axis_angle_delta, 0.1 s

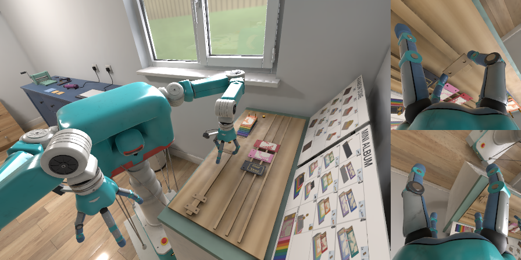R 456 -163 208, -1 -1 -100, 0 100 -1, 126, tips 0 -73 123, 72 0 123, 0 72 123, -72 0 123. L 352 329 61, -1 1 -100, -94 -34 1, 55, tips 0 36 123, 90 0 114, 0 -32 123, -93 0 111. Base. Camera 814 -109 611, -70 44 -56, 60 79 -13

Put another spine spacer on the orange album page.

right rotation: -0.41 -0.91 0.05 0.1
left position: -1.8 5.0 0.5; rotation: 0.64 0.75 0.14 0.2; gripper: 4.1; thumb: 0.0 -0.2 -0.1; index: 0.3 0.0 -0.2; middle: 0.0 0.3 -0.1; ring: 0.0 0.0 0.0
base: 0.0 0.0 0.0
